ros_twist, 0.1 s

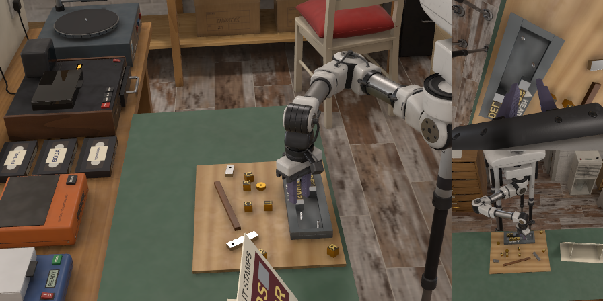R 585 -78 73, 0 0 -100, 92 39 0, 31. Base. Camera 1080 1266 1150, -19 -81 -55, -96 26 -5

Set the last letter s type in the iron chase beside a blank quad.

twist: {linear: {x: 0.154, y: 0.139, z: -0.004}, angular: {x: -0.01, y: 0.02, z: 1.77}}
gripper: {position: 0.031}
cmd_vel: {linear: {x: 0.000, y: 0.000}, angular: {z: 0.00}}
